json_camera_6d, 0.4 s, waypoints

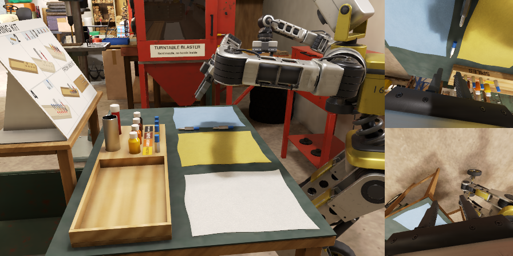R 334 -284 1469, -2 98 17, 99 5 -16, 51. L 24 -122 1139, -52 80 30, 4 37 -93, 30. Base. Camera 453, -1 -93 -37
{"right": {"position": [0.334, -0.284, 1.469], "rotation": [0.168, -0.168, 0.971, 0.985, 0.053, -0.161], "gripper": 0.051}, "left": {"position": [0.024, -0.122, 1.139], "rotation": [0.851, 0.472, 0.230, 0.043, 0.374, -0.926], "gripper": 0.030}, "base": [0.000, 0.000, 0.000]}

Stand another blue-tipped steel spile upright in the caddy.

{"right": {"position": [0.334, -0.284, 1.469], "rotation": [0.168, -0.168, 0.971, 0.985, 0.053, -0.161], "gripper": 0.051}, "left": {"position": [0.018, -0.059, 1.160], "rotation": [0.851, 0.469, 0.237, 0.051, 0.375, -0.926], "gripper": 0.030}, "base": [0.000, 0.000, 0.000]}
